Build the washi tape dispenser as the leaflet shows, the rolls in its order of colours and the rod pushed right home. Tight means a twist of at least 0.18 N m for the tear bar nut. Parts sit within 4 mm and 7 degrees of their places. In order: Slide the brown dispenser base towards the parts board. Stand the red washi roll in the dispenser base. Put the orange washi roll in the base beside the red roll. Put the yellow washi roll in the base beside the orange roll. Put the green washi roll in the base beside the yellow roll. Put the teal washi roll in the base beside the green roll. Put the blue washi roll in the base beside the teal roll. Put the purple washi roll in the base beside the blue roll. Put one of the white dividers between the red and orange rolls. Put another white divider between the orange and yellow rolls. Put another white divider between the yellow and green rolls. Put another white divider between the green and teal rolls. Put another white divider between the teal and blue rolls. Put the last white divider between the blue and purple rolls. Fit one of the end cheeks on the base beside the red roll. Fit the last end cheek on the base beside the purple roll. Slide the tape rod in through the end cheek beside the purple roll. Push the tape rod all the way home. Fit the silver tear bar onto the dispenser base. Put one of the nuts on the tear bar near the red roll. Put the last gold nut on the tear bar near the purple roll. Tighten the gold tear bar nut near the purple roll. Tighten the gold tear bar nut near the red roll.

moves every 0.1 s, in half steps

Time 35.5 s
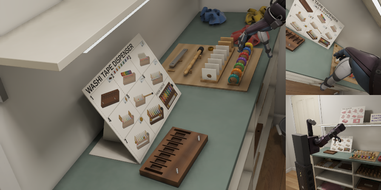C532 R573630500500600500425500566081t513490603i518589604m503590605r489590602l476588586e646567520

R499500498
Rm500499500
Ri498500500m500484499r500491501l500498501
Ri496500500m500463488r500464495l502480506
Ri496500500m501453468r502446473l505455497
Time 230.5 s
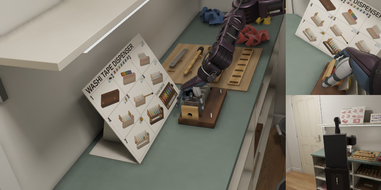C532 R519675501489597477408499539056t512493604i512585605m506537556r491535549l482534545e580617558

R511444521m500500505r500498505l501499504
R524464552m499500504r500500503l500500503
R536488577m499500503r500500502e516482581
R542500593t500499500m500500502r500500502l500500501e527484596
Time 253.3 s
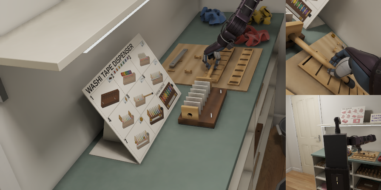C532 R552683581500600500408500539011t513527604i520550605m505550605r492535547l482535543e617612616

R497500487
R492500475e479498486
R488498468e473496483
R486498465
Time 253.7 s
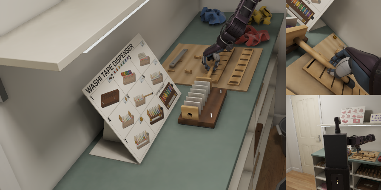C532 R550683576500600500408500539011t513527604i520550605m505550605r492535547l482535543e613611614

R488498466
R488498466
R487498464
R487500464
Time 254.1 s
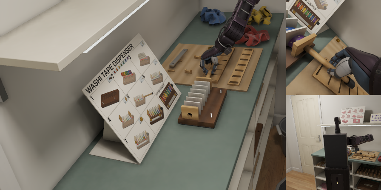C532 R547683569500600500408500539011t513527604i520550605m505550605r492535547l482535543e608612610

R487500464
R487498464
R487498464e473498475
R489498464
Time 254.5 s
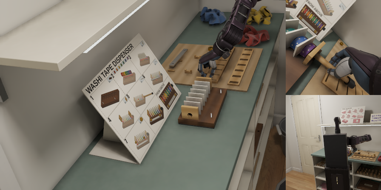C532 R544683562500600500408500539011t513527604i520550605m505550605r492535547l482535543e602613604

R489498464
R489498464t503517494r499501499
R488498468
R490498473
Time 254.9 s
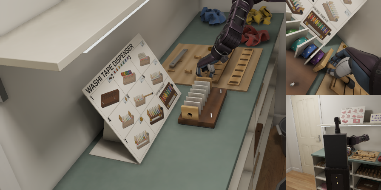C532 R541683555500600500408500539011t513527604i520550605m505550605r491536547l482535543e597614599

hold
hold
R502500499
hold
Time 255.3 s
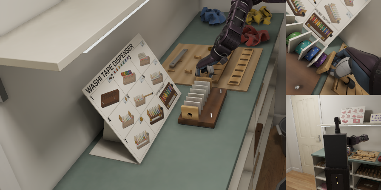C532 R540683553500600500408500539011t513527604i520550605m505550605r491536547l482535543e596614598

hold
hold
R500496498t501509498i499496499m500496499
Rt501500500i500499500m500499500
Rt500498500i500502500m500502500
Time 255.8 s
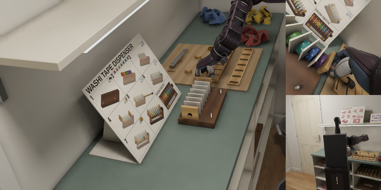C532 R540683553500600500408500539012t513526605i520551605m505551605r491536547l482535543e596614598

R502494499t500496500i500504500m500504500
R502482499t500496500i500505500m500505500e500482502
R503470503t500498500i500504500m500504500r500500501l500500501e502466507
R516468525495500503500t500499500r500499503
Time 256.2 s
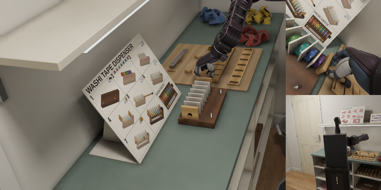C532 R540680553500600500408500539021t513522605i520556605m505556605r491536547l482535543e596610598

R533472550489500503500i500501500l500499504
R547484574484500506500m500501500r500498505l500499503
R554494586482500508500r500500504l501498503e602498584
R555502584482500508500r500500503l501499503
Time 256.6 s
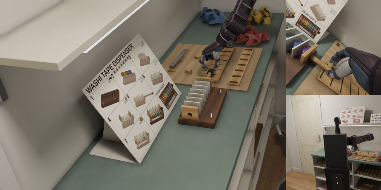C532 R549676568495599489408500539022t513522605i520556605m505557605r491534552l482533547e613609614

R547508574484500506500r500500502
R528528542491498504500r500500502
R510542511l500500501
R493534480r500500501
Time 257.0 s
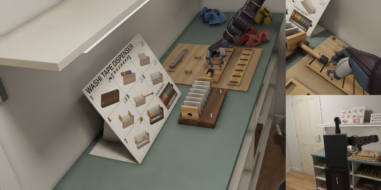C532 R556681578492598481407500538023t513522605i520556605m505557605r491535554l482533549e626612621

R482514456r500499501
R479502447e453500475
R479498445
R479498445
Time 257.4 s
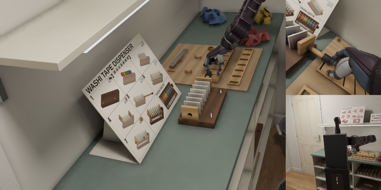C532 R551683568492598481408500538023t513522605i520556605m505557605r491534555l482533550e616613616

R479500445
R481500452
R486498459
R491498471
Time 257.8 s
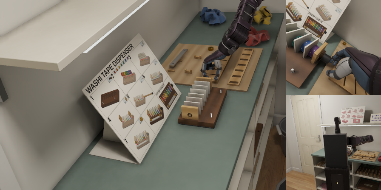C532 R547683558492598481408500538023t513522605i520556605m505557605r491534555l482533550e608615610

R494498482
hold
Ri500501500
R501500496500500500500
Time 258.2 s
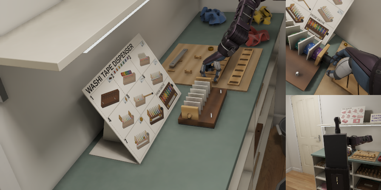C532 R546683556492598481408500538023t513522605i520556605m505557605r491534555l482533550e606616608

hold
hold
R503498505t499496500i500505500m500504500
R507496512i500506500
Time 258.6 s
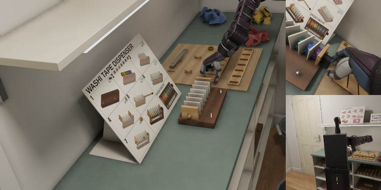C532 R546683556492598481408500538024t513521605i520558605m505558605r491534555l482533550e607616608

R507484512i500504500m500503500e513484514
R505474512t500499500i500501500e510476511
R497482518i500499500e510486509
R489496528502500499500
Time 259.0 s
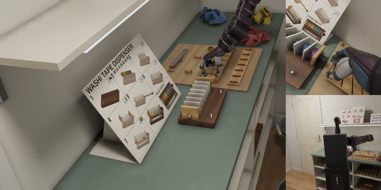C532 R547680560492598481408500538031t512518605i520561605m505561605r491534555l482533550e609612611

R478502554504502499500
R470504577504502499500
R465504588505502497500
R462504593505502497500e512488509
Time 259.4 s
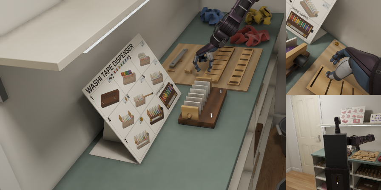C532 R541681575494599484408501539030t512518605i520561605m505561605r491534555l482533550e613611614

R462504591504502499500e507488506
R462504591506502500500
R462504593507504498500
R462504591507504498500
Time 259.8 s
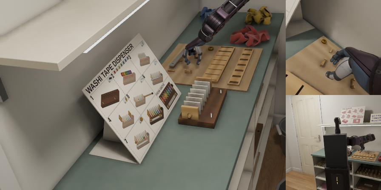C532 R532682596495599488409501541030t512518605i520561605m505561605r491534555l482533550e613610614

R462506591507502498500
R462504593506502500500
R463502589506502500500e471514476
R466504584506502500500
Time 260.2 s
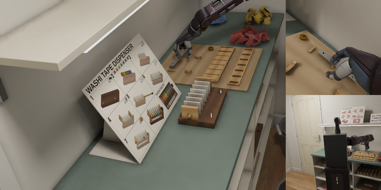C532 R524683616497600491409501542030t512518605i520561605m505561605r491534555l482533550e608612610

R474502561
R484502539504502499500
R494500517
hold
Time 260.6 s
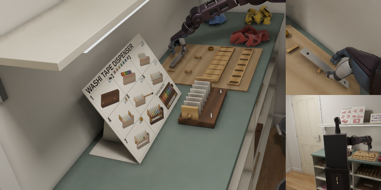C532 R519684626497600494410500543030t512518605i520561605m505561605r491534555l482533550e604617605

hold
hold
hold
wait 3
R503506497500498500500
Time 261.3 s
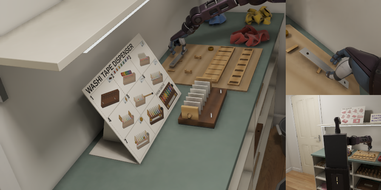C532 R519684626497600494410500543030t512518605i520561605m505561605r491534555l482533550e604617605

R503516497
R503520497
R503516497
R503510497
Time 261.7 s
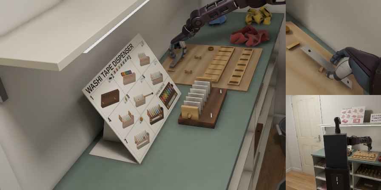C532 R520688626498600494410500543030t512518605i520561605m505561605r491534555l482533550e603620604

hold
hold
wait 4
R502498499502500500500t500505500i500490500m500495500
R502500499
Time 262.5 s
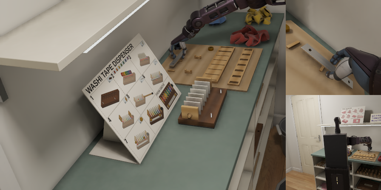C532 R520689626497600495410500543028t513519605i520559605m505560605r491534555l482533550e603620604

Rt500505500i500495500m500495500
Rt500500499m500495500
Rt500503499i500497499m500499499
Rt501509497i499493498m500497498r500500499l501500499
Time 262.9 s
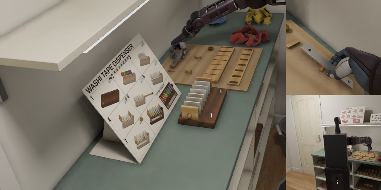C532 R520689626497600495410500543020t512521604i520554605m505554605r491534555l482533550e603620604

Rt502516496i499490497m499494497r500500497l501500498
Rt502518495i498490497m499493497
R503492497l501500498
R502488499r500500498l501500498
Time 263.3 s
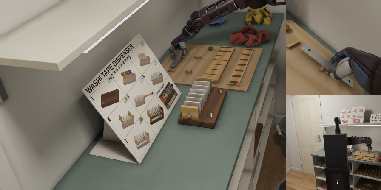C532 R520689626497600495410500543017t512523604i520553605m505554604r492534553l483533548e603620604

R502480499r500500498
R503474497r500500498l500500498
R504468491
R506464477m500494498r500500498l500500498
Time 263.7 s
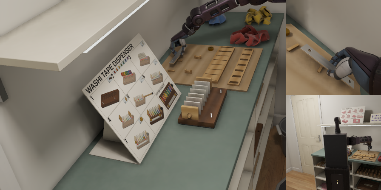C532 R520684626497600495410500543017t512523604i519553605m505554604r492533551l482533545e605617606

R514470446e512454518
R520476412502498500500
R526480397t501516495r500501498l500501499
R527480393502500499500
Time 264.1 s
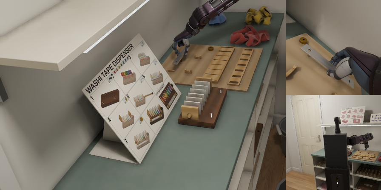C532 R523679610497600496409499542017t512524604i519553605m505554604r492534549l482533544e608607610

R528482392
R526482391500498498500
R526482391e483486485
R526482389500498498500e475482477
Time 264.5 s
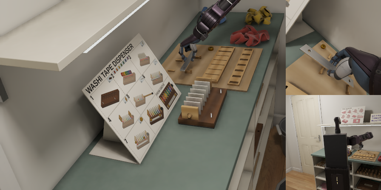C532 R529675587498600497409499541017t512524604i519553605m505554605r492534548l482534543e606604609

R526482391502498499500e470488472
R527482393e467490467
R528482392500498498500e463488459
R526482391500498498500e462488455
